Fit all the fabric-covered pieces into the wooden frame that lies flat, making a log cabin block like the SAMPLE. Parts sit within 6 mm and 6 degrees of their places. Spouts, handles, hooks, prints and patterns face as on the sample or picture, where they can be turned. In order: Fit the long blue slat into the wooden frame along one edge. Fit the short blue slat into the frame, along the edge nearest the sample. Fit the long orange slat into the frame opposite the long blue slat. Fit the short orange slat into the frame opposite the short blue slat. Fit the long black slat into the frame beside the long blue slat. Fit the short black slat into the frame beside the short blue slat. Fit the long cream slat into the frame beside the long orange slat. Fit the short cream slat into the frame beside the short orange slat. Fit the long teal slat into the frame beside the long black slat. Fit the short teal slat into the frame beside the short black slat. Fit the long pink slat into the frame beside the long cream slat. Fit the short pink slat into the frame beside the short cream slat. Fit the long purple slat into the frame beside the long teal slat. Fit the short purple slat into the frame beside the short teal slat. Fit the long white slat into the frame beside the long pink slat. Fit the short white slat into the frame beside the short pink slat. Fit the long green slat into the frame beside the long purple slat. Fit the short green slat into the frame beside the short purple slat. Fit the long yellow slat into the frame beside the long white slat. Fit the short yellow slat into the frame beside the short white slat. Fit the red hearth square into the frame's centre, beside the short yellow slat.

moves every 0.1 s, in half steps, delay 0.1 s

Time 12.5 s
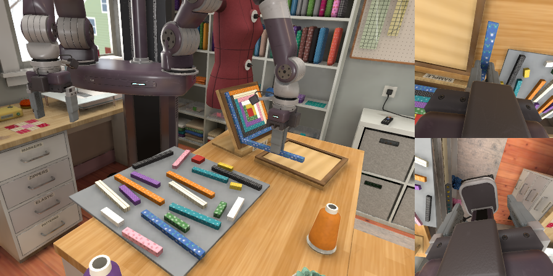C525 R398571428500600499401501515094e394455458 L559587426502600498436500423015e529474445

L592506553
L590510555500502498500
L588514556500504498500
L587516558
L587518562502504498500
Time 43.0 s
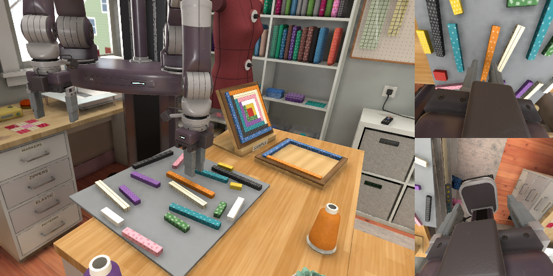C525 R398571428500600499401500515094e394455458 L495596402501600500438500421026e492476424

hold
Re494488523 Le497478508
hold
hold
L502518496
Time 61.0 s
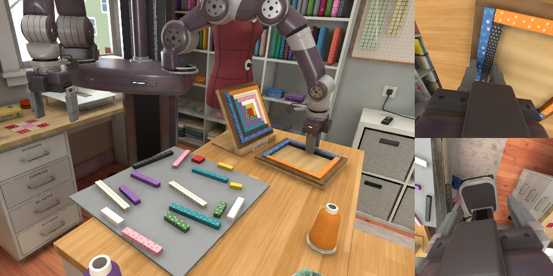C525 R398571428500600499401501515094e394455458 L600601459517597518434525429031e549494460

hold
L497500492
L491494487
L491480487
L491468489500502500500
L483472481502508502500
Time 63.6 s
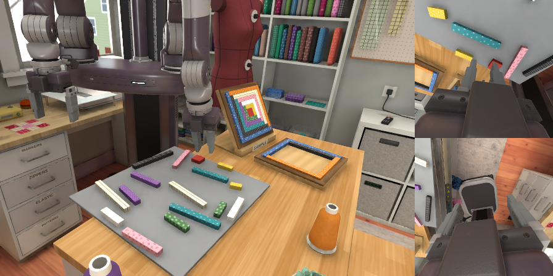C525 R398571428500600499401500515094e394455458 L501590425515598513407509536031e490469432

L393522518503534510500
L393522522503534510500
L400522526503534510500
L417520522505528510500
L443516516505518510500
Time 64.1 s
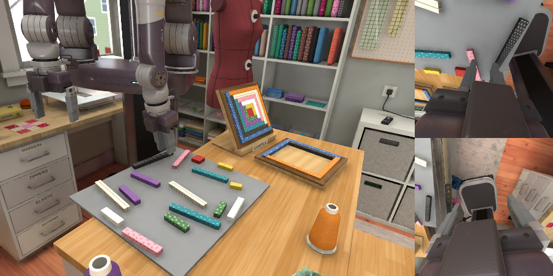C525 R398571428500600499401500515094e394455458 L472595431514598512423503564031e468472432

L470512506503510508500
hold
L498504496
hold
L500502496
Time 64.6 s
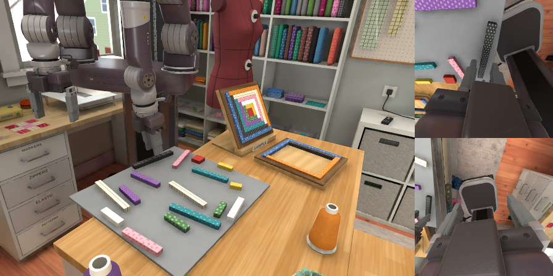C525 R398571428500600499401500515094e394455458 L464597434511599512429499570031e462473430

hold
hold
L498502496
L498500496
hold
hold
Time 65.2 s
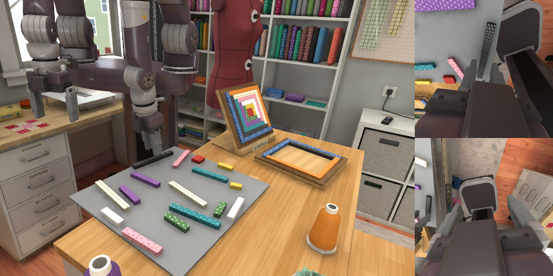C525 R398571428500600499401501515094e394455458 L464596434510599512429499570031e462473430

hold
L500518496
L498532494
L498534494500500502500
L500530494
L500522496
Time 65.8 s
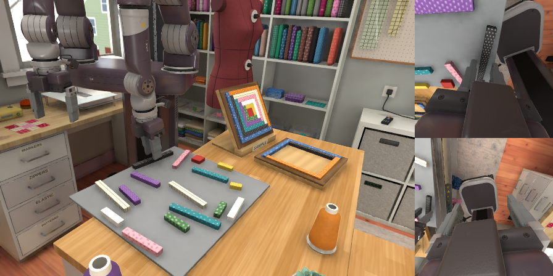C525 R398571428500600499401501515094e394455458 L464601434510599513429498570031e461478428

L500512494
hold
hold
L500502496500500500469
hold
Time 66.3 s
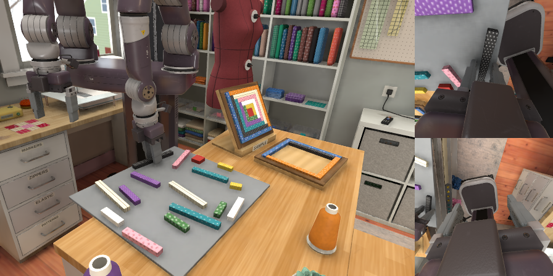C525 R398571428500600499401501515094e394455458 L464604434510599512429498570031e461481427

hold
hold
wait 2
L498488494502500506500
L497474492505498508500
L500462494
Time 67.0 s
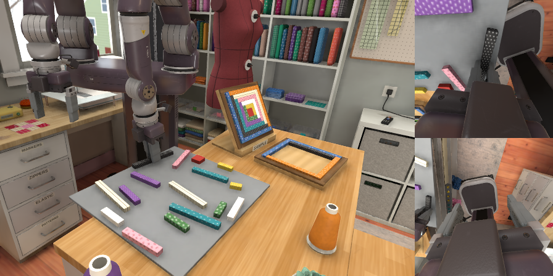C525 R398571428500600499401501515094e394455458 L464603434508599513429497570015e461479426

L504456496502500502500
R502502498 L519466489500500500500
L542482477498500498500
L572486465498500496500
L595482457498500494500
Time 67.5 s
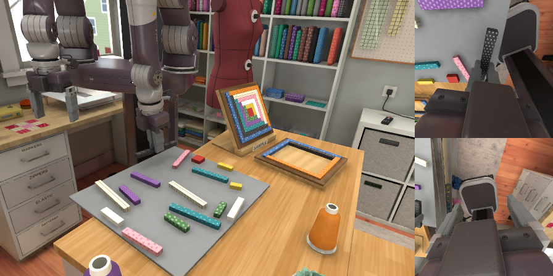C525 R398571428500600499401501515094e394455458 L468594432507599513429496570015e467471426

L603482458
L606484464
L610486470500500500500
L615486477498500500500
L615490485
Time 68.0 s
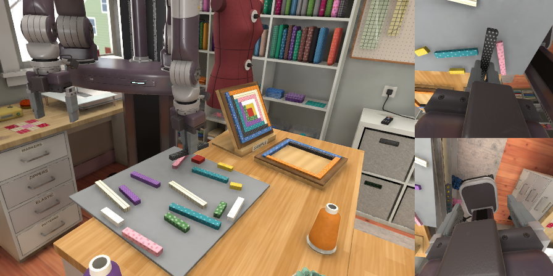C525 R398571428501600499401501515094e394455458 L496590423507599511428497570015e491468427

L614492494
L614496502500500498500
L617498509498498500500
L614502520
L612506528
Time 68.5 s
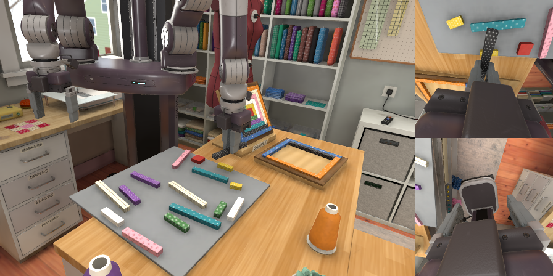C525 R398571428501600499401501515094e394455458 L526588424506599510428498569015e512467433

L609510536500500498500
L606512544500500500500
L602514551
L598518557500500500500
L595520563
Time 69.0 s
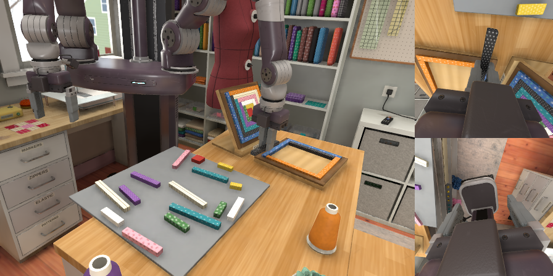C525 R398571428500600499401501515094e394455458 L554590435505599509428498569015e531472444

L587520566500498498500
L570518555500498498500
L551514540500500500500
L530510522
hold
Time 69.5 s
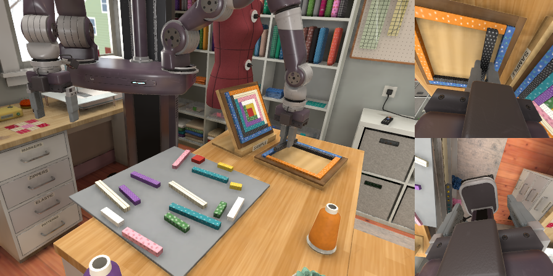C525 R398571428500600499401501515094e394455458 L574594451504600508427498568015e543478456

hold
hold
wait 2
L504506498
hold
hold
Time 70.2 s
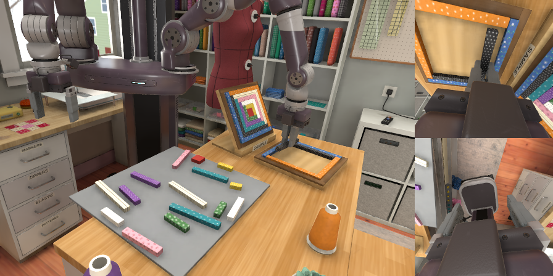C525 R398571428500600499401501515094e394455458 L575594452505600508427498569015e544478457

hold
L500508496
L500512496498500498500
L500522496
L502528498
L504522500
